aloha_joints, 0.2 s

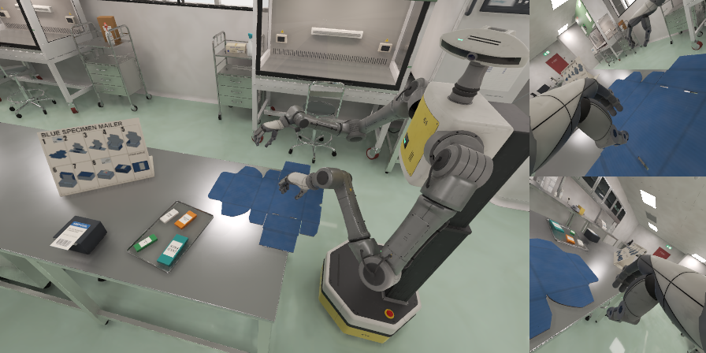R joints 24 29 -17 99 39 -49 -2, 736 -215 127, 36 22 -91, 78 46 42, 40, tips 14 23 135, 25 79 135, 6 79 135, -11 80 131. L joints 15 28 -41 131 7 -78 33, 526 97 121, 19 -8 -98, -89 41 -20, 40, tips 14 -23 134, 25 -79 135, 6 -78 135, -11 -80 131. Torso joints 783. Base. Camera 476 880 894, 16 -73 -66, -97 -24 3
[0.254, 0.481, -0.714, 2.289, 0.118, -1.357, 0.573, 0.38, 0.014, -0.023, 0.134, 0.025, -0.079, 0.135, 0.006, -0.078, 0.135, -0.011, -0.080, 0.131, 0.424, 0.503, -0.305, 1.729, 0.679, -0.851, -0.035, 0.39, 0.014, 0.023, 0.135, 0.025, 0.079, 0.135, 0.006, 0.079, 0.135, -0.011, 0.080, 0.131, 0.783, 0.000, 0.000, 0.000]

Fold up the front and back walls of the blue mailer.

[0.254, 0.479, -0.716, 2.290, 0.115, -1.358, 0.573, 0.39, 0.014, -0.023, 0.134, 0.025, -0.079, 0.135, 0.006, -0.078, 0.135, -0.011, -0.079, 0.131, 0.423, 0.504, -0.304, 1.730, 0.681, -0.851, -0.035, 0.39, 0.014, 0.023, 0.135, 0.025, 0.079, 0.135, 0.006, 0.079, 0.135, -0.011, 0.079, 0.131, 0.783, 0.002, 0.019, -0.032]
